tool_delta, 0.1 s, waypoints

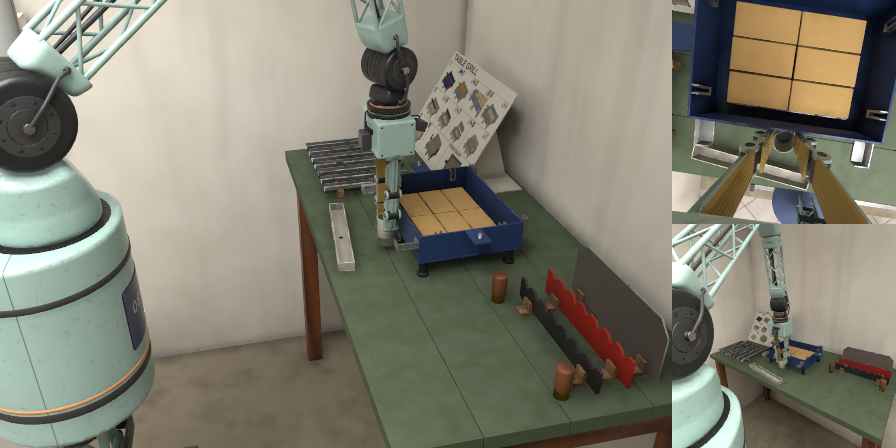R 94 714 1309, 0 100 0, 23 0 -97, 40. Base. Camera 795, -1 49 87, 100 3 0

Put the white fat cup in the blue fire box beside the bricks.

R500500506500500500495 B500500500
